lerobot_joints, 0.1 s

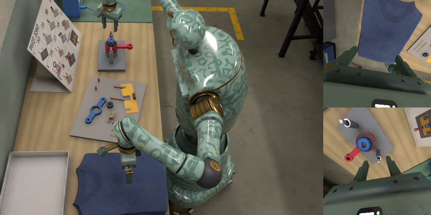R joints 134 81 -105 111 -127 127 -76, 445 -436 952, 1 -1 -100, 87 -49 1, 51. L joints 151 76 -112 108 160 -139 86, 437 415 1025, 0 0 -100, 0 -100 0, 110. Torso joints 192. Base. Camera 500 1082 2164, -15 -62 -77, -99 15 7
{"right_j1.pos": 134.2, "right_j2.pos": 81.4, "right_j3.pos": -104.6, "right_j4.pos": 110.6, "right_j5.pos": -127.1, "right_j6.pos": 126.9, "right_j7.pos": -76.1, "right_grip.pos": 46, "left_j1.pos": 151.0, "left_j2.pos": 76.0, "left_j3.pos": -111.6, "left_j4.pos": 107.9, "left_j5.pos": 160.4, "left_j6.pos": -138.7, "left_j7.pos": 85.8, "left_grip.pos": 100, "t1.pos": 192.4, "forward.pos": 0.0, "left.pos": 0.0, "turn_left.pos": 0.0}

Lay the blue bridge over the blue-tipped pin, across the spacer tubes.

{"right_j1.pos": 137.0, "right_j2.pos": 76.0, "right_j3.pos": -107.4, "right_j4.pos": 111.8, "right_j5.pos": -122.3, "right_j6.pos": 124.1, "right_j7.pos": -68.2, "right_grip.pos": 72, "left_j1.pos": 150.8, "left_j2.pos": 76.0, "left_j3.pos": -111.6, "left_j4.pos": 107.9, "left_j5.pos": 160.2, "left_j6.pos": -138.6, "left_j7.pos": 85.7, "left_grip.pos": 100, "t1.pos": 192.7, "forward.pos": 0.0, "left.pos": -0.1, "turn_left.pos": 0.0}
